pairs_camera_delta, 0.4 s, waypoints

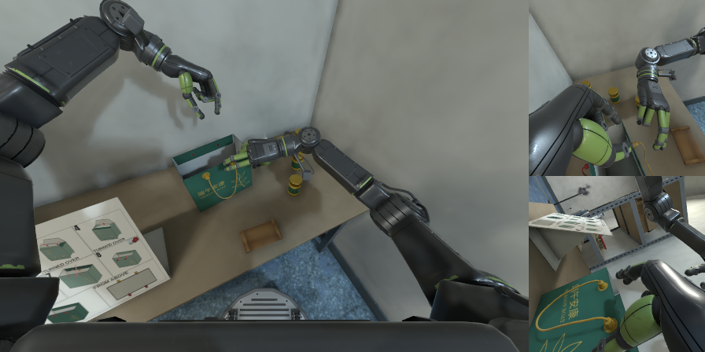R -72 -32 575, -70 29 66, -68 4 -73, 96, tips 15 -12 123, 24 106 124, 6 105 125, -10 40 66, -21 39 60. L -148 -172 469, 22 86 45, -85 40 -34, 15, tips 15 -26 125, 15 -68 126, 6 -44 74, -10 -40 66, -21 -39 59. Base. Head 0 50. Camera 1412, 0 -64 -77

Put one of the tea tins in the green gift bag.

R: position x=+40 y=-8 z=+6 rotation rx=-5.5 ry=+9.6 rz=-1.7 grip=-17 thumb thumb_x=+0 thumb_y=+12 thumb_z=+1 index index_x=+0 index_y=-14 index_z=+1 middle middle_x=+0 middle_y=-13 middle_z=+0 ring ring_x=+0 ring_y=+1 ring_z=-1 little little_x=+0 little_y=+0 little_z=+0 | L: position x=+0 y=+0 z=+0 grip=+1 thumb thumb_x=+1 thumb_y=+0 thumb_z=+0 index index_x=+1 index_y=-1 index_z=+0 middle middle_x=-1 middle_y=+0 middle_z=-1 ring ring_x=+0 ring_y=+0 ring_z=+0 little little_x=+1 little_y=+0 little_z=+0 | base forward=+0 left=+0 turn_left=-0.1 | head pan=+0.1 tilt=+0.0
